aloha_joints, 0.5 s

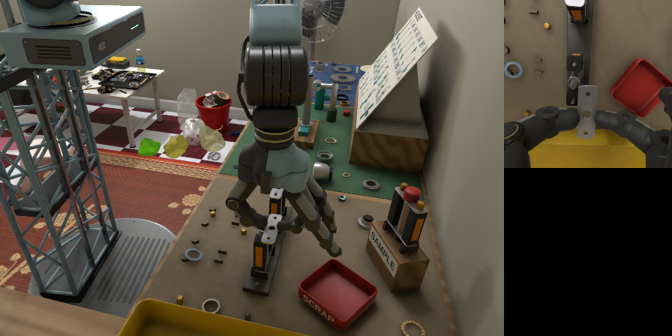R joints 0 65 -53 100 68 52 -76, 612 -403 905, 2 0 -100, 99 -13 2, 16, tips 0 -22 158, 30 100 173, 0 17 160, -30 111 168. Torso joints 620. Base. Camera 634 -916 1359, -10 84 -54, 99 12 0
[-0.002, 1.137, -0.928, 1.746, 1.181, 0.913, -1.335, 0.11, 0.000, -0.022, 0.158, 0.030, 0.100, 0.173, 0.000, 0.017, 0.160, -0.030, 0.111, 0.168, 0.620, 0.000, 0.000, 0.000]

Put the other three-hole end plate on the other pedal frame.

[-0.048, 1.125, -0.915, 1.819, 1.198, 0.882, -1.329, 0.01, 0.000, -0.018, 0.156, 0.030, 0.100, 0.173, 0.000, 0.013, 0.157, -0.030, 0.111, 0.168, 0.620, 0.000, 0.000, 0.000]
